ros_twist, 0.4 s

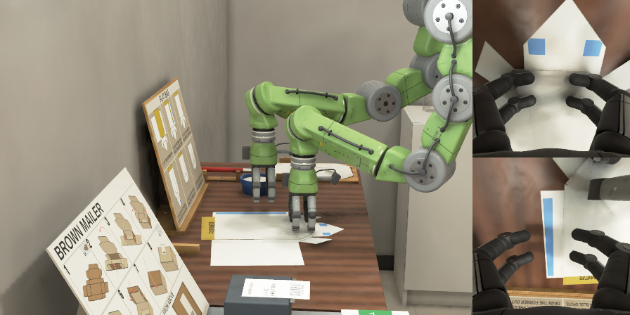R 492 -37 41, 0 1 -100, -12 99 1, 54, tips 18 -35 134, 18 35 135, -18 35 135, -18 -35 135. L 391 62 2, 1 0 -100, -12 99 0, 43, tips 18 30 131, 18 -29 130, -18 -30 131, -18 30 131. Base. Camera 359 1881 617, 10 -97 -24, -99 -10 0

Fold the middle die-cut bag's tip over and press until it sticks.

right_twist: {linear: {x: 0.000, y: 0.000, z: 0.000}, angular: {x: 0.00, y: 0.00, z: 0.00}}
right_gripper: {position: 0.054}
right_thumb: {thumb_x: 0.000, thumb_y: 0.000, thumb_z: 0.000}
right_index: {index_x: 0.000, index_y: 0.000, index_z: 0.000}
right_middle: {middle_x: 0.000, middle_y: 0.000, middle_z: 0.000}
right_ring: {ring_x: 0.000, ring_y: 0.000, ring_z: 0.000}
left_twist: {linear: {x: 0.000, y: 0.000, z: 0.000}, angular: {x: 0.00, y: 0.00, z: 0.00}}
left_gripper: {position: 0.047}
left_thumb: {thumb_x: 0.000, thumb_y: 0.000, thumb_z: 0.000}
left_index: {index_x: 0.000, index_y: -0.003, index_z: 0.002}
left_middle: {middle_x: 0.000, middle_y: -0.003, middle_z: 0.000}
left_ring: {ring_x: 0.000, ring_y: 0.000, ring_z: 0.000}
cmd_vel: {linear: {x: 0.000, y: 0.000}, angular: {z: 0.000}}
